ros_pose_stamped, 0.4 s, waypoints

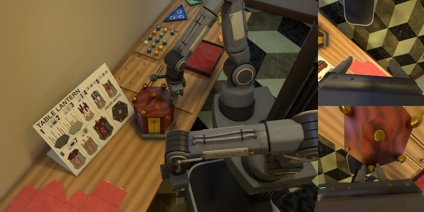R 336 -207 1003, 0 0 -100, 5 -100 0, 30. L 435 222 1124, 0 0 -100, 0 100 0, 110. Base. Camera 556 573 1987, -12 -60 -79, -98 20 0
right_pose: {position: {x: 0.3362, y: -0.2069, z: 1.0034}, orientation: {x: 1.000, y: 0.026, z: 0.000, w: 0.000}}
right_gripper: {position: 0.0296}
left_pose: {position: {x: 0.4351, y: 0.2220, z: 1.1236}, orientation: {x: 0.000, y: -1.000, z: 0.000, w: 0.001}}
left_gripper: {position: 0.1100}
base: {forward: 0.0000, left: 0.0000, turn_left: 0.000}

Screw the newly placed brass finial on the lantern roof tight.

right_pose: {position: {x: 0.3365, y: -0.2077, z: 1.0030}, orientation: {x: 0.969, y: -0.248, z: 0.000, w: 0.000}}
right_gripper: {position: 0.0000}
left_pose: {position: {x: 0.4349, y: 0.2221, z: 1.1237}, orientation: {x: 0.000, y: -1.000, z: 0.000, w: 0.001}}
